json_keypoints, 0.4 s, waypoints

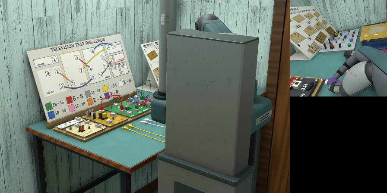R 525 533 46, 3 83 -55, 100 -3 0, 3, tips 16 33 124, 16 58 126, 6 44 70. Base. Camera -1073 -563 698, 74 60 -31, 63 -78 0
{"arm": {"points": [521.9, 433.0, 112.9, 513.9, 533.2, 46.4, 536.8, 532.4, 46.4], "thumb": [15.7, 33.0, 124.2], "index": [15.8, 57.5, 125.6], "middle": [6.4, 44.1, 69.8]}, "base": [0.0, 0.0, 0.000]}

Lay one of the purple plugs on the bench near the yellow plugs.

{"arm": {"points": [522.7, 437.0, 129.6, 514.6, 534.0, 58.8, 534.6, 533.7, 58.9], "thumb": [16.6, 41.4, 122.1], "index": [16.9, 50.3, 123.4], "middle": [6.4, 44.2, 64.7]}, "base": [-0.1, 0.0, 0.000]}
